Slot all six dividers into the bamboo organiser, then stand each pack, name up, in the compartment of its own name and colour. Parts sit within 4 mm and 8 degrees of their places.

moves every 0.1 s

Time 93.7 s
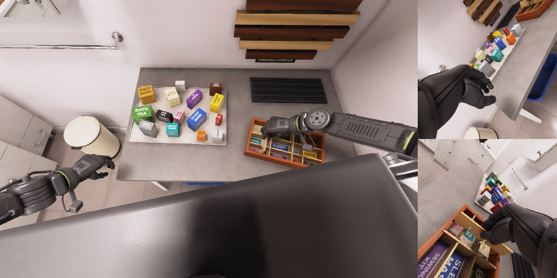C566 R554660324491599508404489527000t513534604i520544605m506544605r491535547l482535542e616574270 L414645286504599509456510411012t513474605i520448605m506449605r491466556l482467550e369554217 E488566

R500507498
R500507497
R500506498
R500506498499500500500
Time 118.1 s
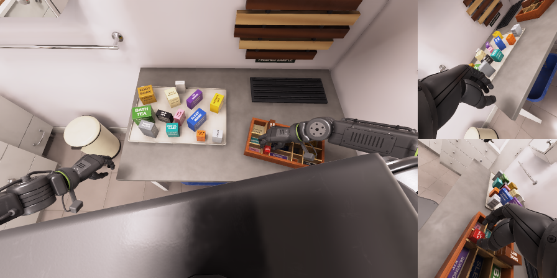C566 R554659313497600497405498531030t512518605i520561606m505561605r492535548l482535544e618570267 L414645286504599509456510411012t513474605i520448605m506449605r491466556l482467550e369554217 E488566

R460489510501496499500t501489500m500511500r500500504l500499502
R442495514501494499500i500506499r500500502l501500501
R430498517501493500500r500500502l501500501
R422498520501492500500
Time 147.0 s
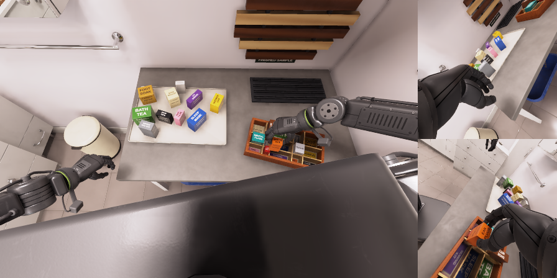C566 R560645311505599487403508523030t513517604i520560606m506559605r492535547l482535543e620559270 L414646286504599509456510411012t513474605i520448605m506449605r491466556l482467550e369554217 E488566

R577505481496505498500
R566514484497504497500
R552523487498503498500
R533525491
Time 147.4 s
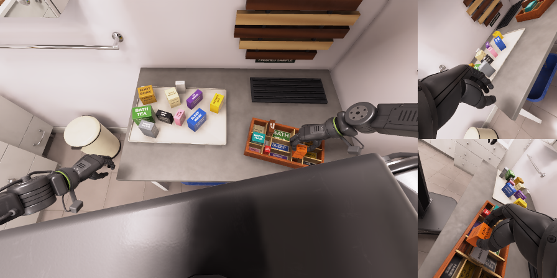C566 R580649307506598484404511527030t513517604i520560606m506560605r492535547l482535542e622546270 L414646286504599509456510411012t513474605i520448605m506449605r491466556l482467550e369555217 E488566

R518522494499501499500
R508514496
hold
hold
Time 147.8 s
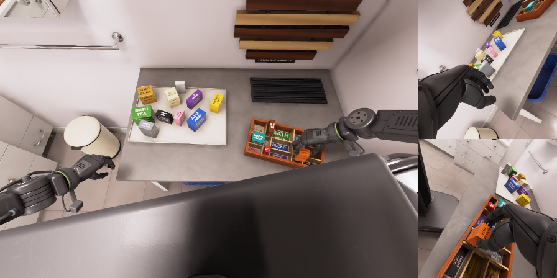C566 R583654306507598483404511527030t513517604i520560606m506560605r492535547l482535542e622550269 L414646286504599509456510411012t513474605i520448605m506449605r491466556l482467550e369554217 E488566

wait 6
R499499499
hold
hold
hold
R499500500500500501500
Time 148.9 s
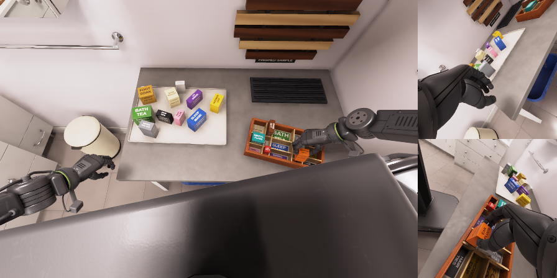C566 R583654306507598483404512527030t513517604i520560606m506560605r492535547l482535542e622550269 L414646286504599509456510411012t513474605i520448605m506449605r491466556l482467550e369555217 E488566

R499501500500499503500
R499503500
R500504499
R500505498
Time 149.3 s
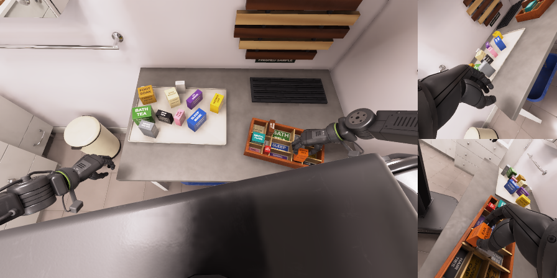C566 R583655306505598483404509526030t513517604i520560606m506560605r492535547l482535542e622551269 L414646286504599509456510411012t513474605i520448605m506449605r491466556l482467550e369555217 E488566

hold
R500503499
R499502501
R499501502
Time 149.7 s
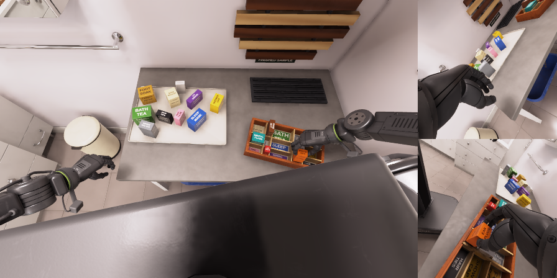C566 R582656306505598483404509526030t513517604i520560606m506560605r492535547l482535542e622552269 L414646286504599509456510411012t513474605i520448605m506449605r491466556l482467550e369555217 E488566

R498500503
R498501502
R499503500501500500500
R500507497504500502500
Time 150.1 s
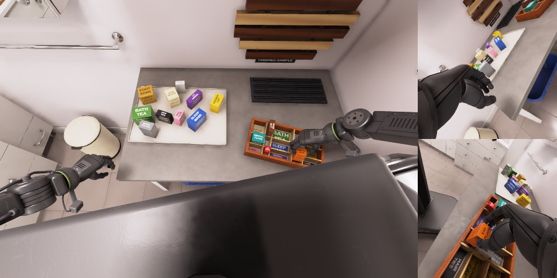C566 R582656307505598483404509526030t513517604i520560606m506559605r492535547l482535542e622554269 L414646286504599509456510411012t513474605i520448605m506449605r491466556l482467550e369555217 E488566

R501510494507499503500
R502513492510499504500
R503515491512499504500
R504516492511500504500
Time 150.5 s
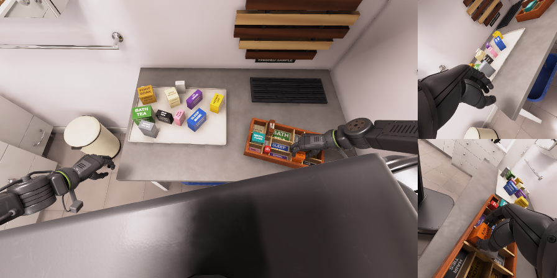C566 R582661305500600493403502526030t513517604i520559606m506559605r492535547l482535542e622555268 L414646286504599509456510411012t513474605i520448605m506449605r491466556l482467550e369555217 E488566

R503516493509500503500
R502512495506500502500
R501509497
hold
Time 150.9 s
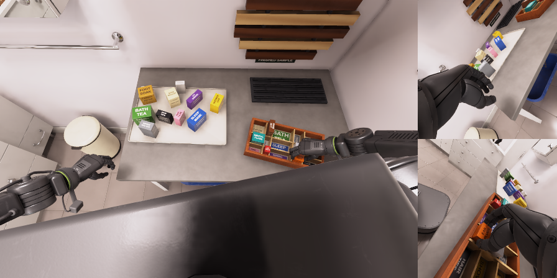C566 R583665304498600500404498526030t513517604i520559606m506559605r492535547l482535542e622557267 L414646286504599509456510411012t513474605i520448605m506449605r491466556l482467550e369554217 E488566

hold
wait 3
Rt500506499i500497499m499497499
R500498499t501500500i500499500m500499500
R500497499t500499500i500501500m500501500
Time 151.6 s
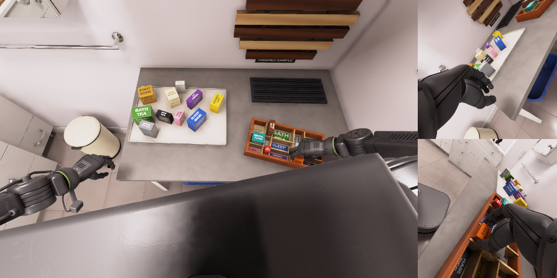C566 R583665304498600500403498526031t513515604i520560606m505560605r492535547l482535542e622558267 L414646286504599509456510411012t513474605i520448605m506449605r491466556l482467550e369555217 E488566

R500496499t500499500i500502500m500502500
R500491499t500499500i500503500m500503500
R500485499t500498500i500503500m500503500
R500476500t500496500i500505500m500505500r500500501l500499503
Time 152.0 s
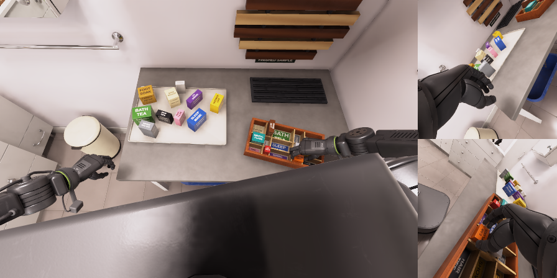C566 R583663304498600500403498526035t513514605i520562606m505562606r492535547l482535542e622555268 L414646286504599509456510411012t513474605i520448605m506449605r491466556l482467550e369555217 E488566

R500470500t500498500r500499505
R500470499r500499504l501498505
R500474498t500501500l500499503
R501483498i499500500r500500504l500500502
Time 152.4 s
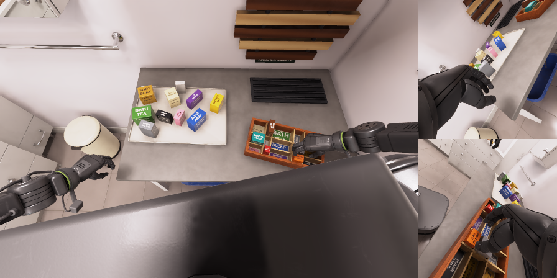C566 R583655304498600500403498526042t513512605i521566606m505566606r492534551l482534547e622546269 L414646286504599509456510411012t513474605i520448605m506449605r491466556l482467550e369555217 E488566

Rl500500501
Rr500500504l500500501
R500499499l500500501
Rl501499502
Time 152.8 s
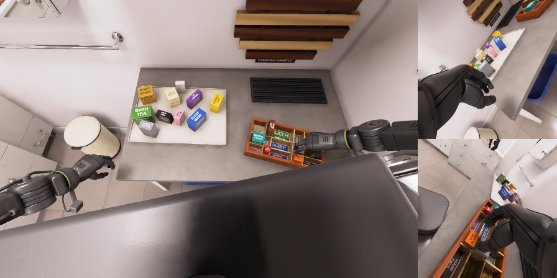C566 R583652304498600500403498526041t513512605i520566606m505567606r492534556l482533550e622544269 L414646286504599509456510411012t513474605i520448605m506449605r491466556l482467550e369555217 E488566

hold
hold
B501505498
B504516495
B508529491
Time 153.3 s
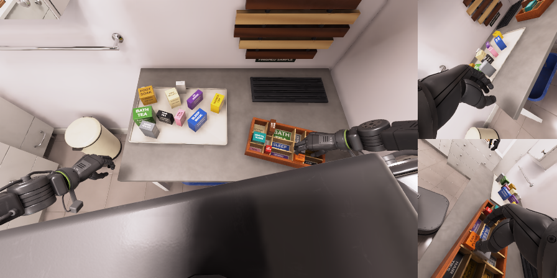C566 R582652304497600500403497526041t513512605i520566606m505567606r492534556l483533550e621544269 L413645286504599510456510411012t513474605i520448605m506449605r491466556l482467550e368555217 E488566

B511541488
B514551485
B516558483
B517561481
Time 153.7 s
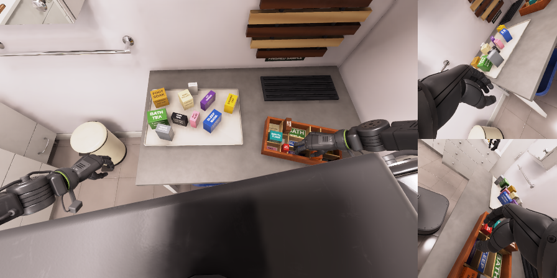C566 R583652304498600500403498526041t513512605i520566606m505567606r492534556l483533550e625544269 L414646286504599510456510411012t513474605i520448605m506449605r491466556l482467550e372554216 E488566

B517562481
B516560481
B515556483
B513549485
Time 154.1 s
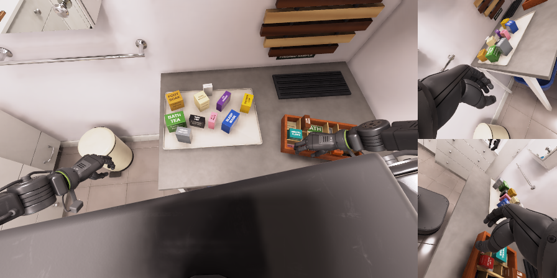C566 R584652304498600500403498526041t513512605i520566606m505567606r492534556l483533550e625544269 L414646286505599509456510411012t513474605i520448605m506449605r491466556l482467550e372555216 E488566

B511540488
B508528491
B504516495
hold
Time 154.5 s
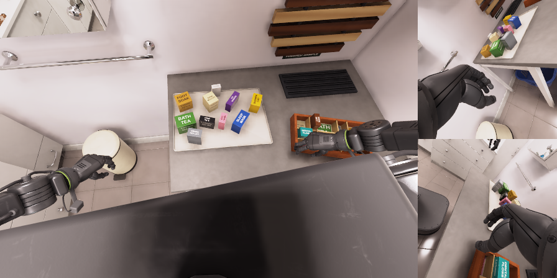C566 R584652304498600500403499526041t513512605i520566606m505567606r492534556l483533550e624544268 L415646286505599509456510411012t513474605i520448605m506449605r491466556l482467550e371554217 E488566

hold
hold
hold
hold
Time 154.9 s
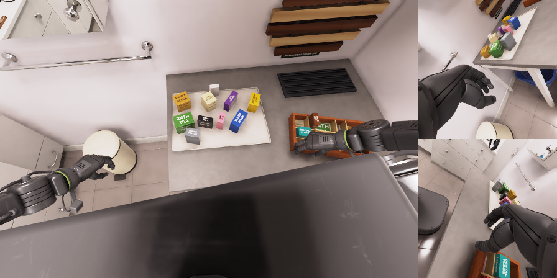C566 R583652304498600500403498526041t513512605i520566606m505567606r492534556l483533550e621544269 L414645286504599509456510411012t513474605i520448605m506449605r491466556l482467550e368554217 E488566

hold
hold
hold
hold
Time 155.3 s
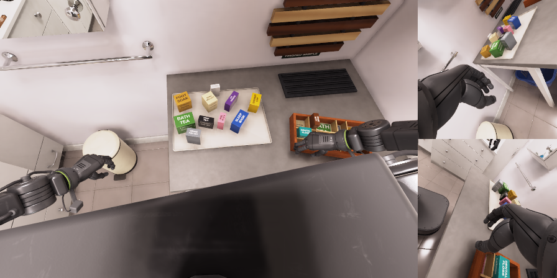C566 R583652304498600500403498526041t513512605i520566606m505567606r492534556l483533550e623544269 L414646286504599509456510411012t513474605i520448605m506449605r491466556l482467550e369555217 E488566

R495500504500501500500t500494500i500505500m500505500
R486500510500503500500t500489500i500511500m500511500
R471500521500507500500t500489500i500511500m500511500
R458500531500510500500
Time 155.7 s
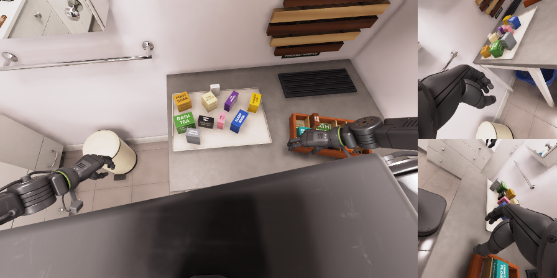C566 R578652308498600499405498530062t513502605i520577606m505577606r492534556l483533550e622546269 L414646286504599509456510411012t513474605i520448605m506449605r491466556l482467550e369555217 E488566

R448499540500513500500
R442499546501515500500
R438498551501517500500
R434498554501518499500
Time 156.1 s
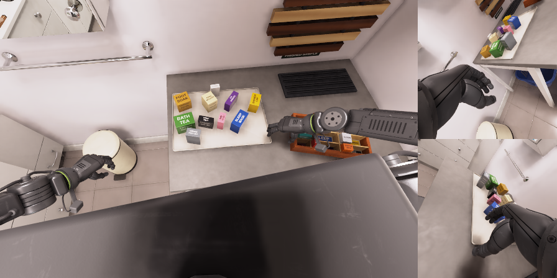C566 R560652322498600499410499544065t513500605i520578606m505578606r492534556l483533550e620559270 L414646286504599509456510411012t513474605i520448605m506449605r491466556l482467550e369554217 E488566

R431498556501518499500
R430498558501519499500
R430499558502519499500
R430499558502519499500
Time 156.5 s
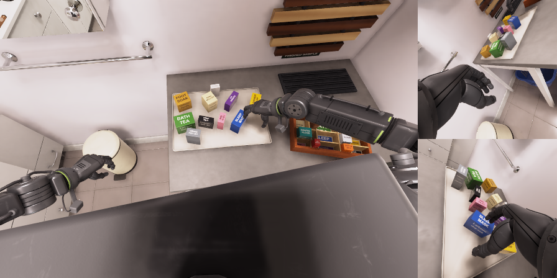C566 R541652337499600499419499558065t513500605i520578606m505578606r492534556l483533550e611580278 L414646286504599509456510411012t513474605i520448605m506449605r491466556l482467550e369554217 E488566

R430499556501519499500
R429498556501519499500
R430499555500518499500
R430499554500518499500
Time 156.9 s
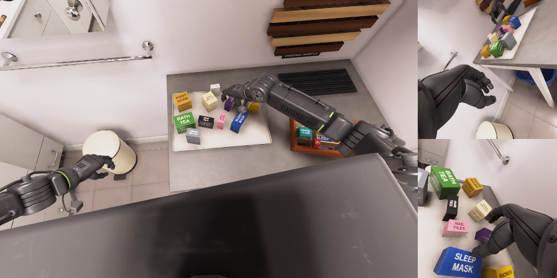C566 R517652358499600500434500575065t513500605i520578606m505578606r492534556l483533550e590597288 L414646286504599509456510411012t513474605i520448605m506449605r491466556l482467550e369554217 E488566

R437503548500516499500
R447508539501513499500
R462514527501509499500
R477517516501506500500
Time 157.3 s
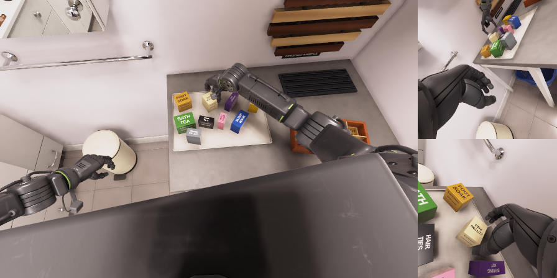C566 R501654370500600500445500583065t513500605i520578606m505578606r492534556l483533550e568602298 L414646286504599509456510411012t513474605i520448605m506449605r491466556l482467550e370554216 E488566

R490515507
hold
hold
R501502499
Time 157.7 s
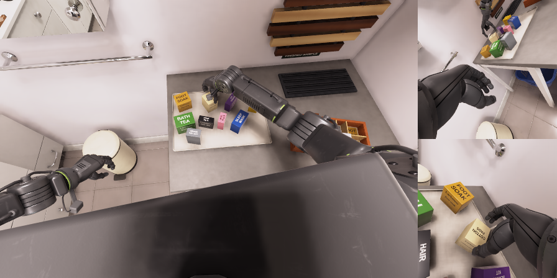C566 R499658372500600500446500584065t513500605i520578606m505578606r492534556l483533550e563603298 L414646286504599509456510411012t513474605i520448605m506449605r491466556l482467550e369554217 E488566

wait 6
R502499499
hold
hold
hold
R500502500
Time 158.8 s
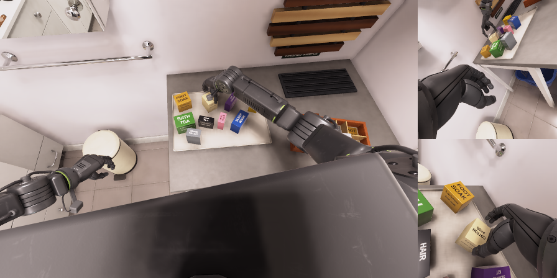C566 R499658371500600500446500584065t513500605i520578606m505578606r492534556l483533550e563603298 L414646286504599509456510411012t513474605i520448605m506449605r491466556l482467550e369554217 E488566

R499505500500499500500
R499509500
R500512500
R501512499
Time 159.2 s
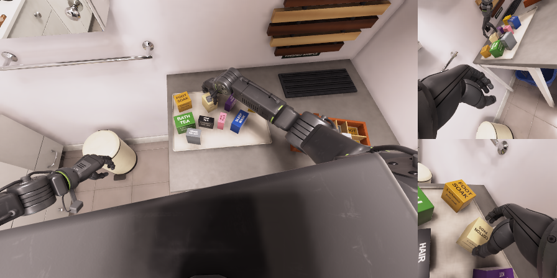C566 R498661372500600500446500584065t513500605i520578606m505578606r492534556l483533550e562603298 L414646286504599509456510411012t513474605i520448605m506449605r491466556l482467550e370554217 E488566

R501510499
hold
hold
hold
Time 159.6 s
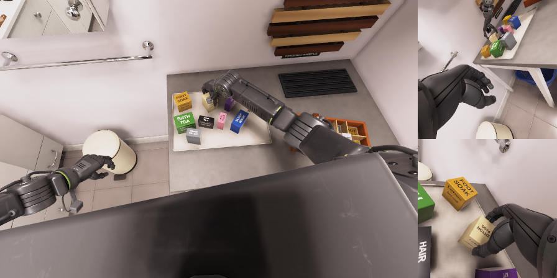C566 R498663372500600500446500584065t513500605i520578606m505578606r492534556l483533550e561603298 L414646286504599509456510411012t513474605i520448605m506449605r491466556l482467550e370554217 E488566

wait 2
R501500499t500505500i500497500m500495500
hold
R501501499t500505500i500497500m500495500
Rt500505500i500496500m500495500
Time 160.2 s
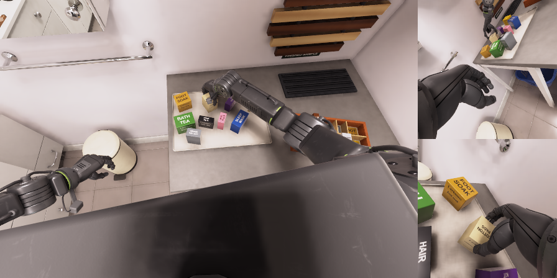C566 R498663372500600500446500584057t513505605i520575606m505574606r492534556l483533550e561604298 L414646286504599509456510411012t513474605i520448605m506449605r491466556l482467550e369554217 E488566

R501500499m500495500
Rt500499500i500497500m500500499
Rt500503500i501500500m500499499
Rt500508500i500498500m500496499r500500498l500501499
Rt500514500i500496500m500494500l500500498
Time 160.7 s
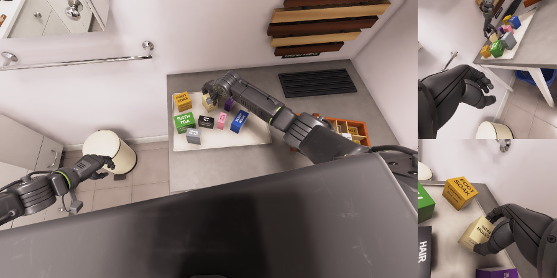C566 R498663372500600500446500584053t513507605i520573606m505573605r492534555l482533549e561604298 L414646286504599509456510411012t513474605i520448605m506449605r491466556l482467550e369554217 E488566

R501498499r500500497
R501491499t500512499i499494500m500493499l500500498
R502482499m500492499r499500498l501500498
R504467499500501500500r499500498
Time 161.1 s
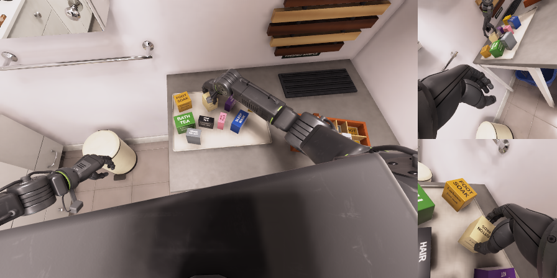C566 R498660372500600500446500584052t513508605i519573606m505572605r492534552l483533547e562603298 L414646286504599509456510411012t513474605i520448605m506449605r491466556l482467550e370554217 E488566

R508454498500502500500t501511499r500500498l500500498
R521447494501504500500
R536448489501507500500i500495500r500500498l500500498
R555460483501511499500
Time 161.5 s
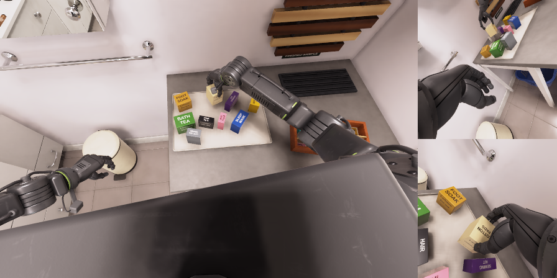C566 R505645370500600501450499587052t513508605i520573606m505572605r492534550l482533545e570601298 L414646286505599509456510411012t513474605i520448605m506449605r491466556l482467550e370554217 E488566

R571474479502514499500t500512499r500500498l500501498
R581487476502517499500e563488467
R586494475502518499500
R588497475502518498500r500501499l500501499
